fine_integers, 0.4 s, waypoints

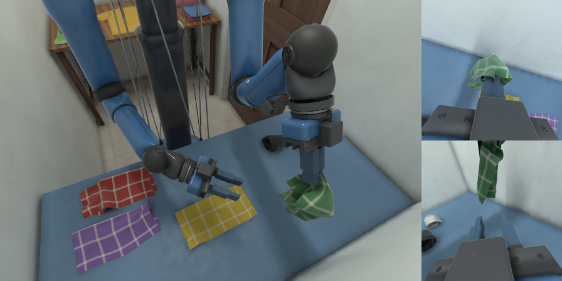R 503 57 930, 56 80 -21, 82 -58 -1, 33. L 588 157 1094, 57 3 -82, 18 -98 9, 2. Base. Camera 694 -95 1444, -57 22 -79, 33 94 2
50265,5703,92970,-18484,-9482,-14792,3339,58818,15720,109428,29524,3029,9208,192,0,0,0

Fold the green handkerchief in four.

51046,5654,92807,-18012,-9964,-14508,3339,58806,15720,109440,30321,-1094,9335,2,2,-10,-2
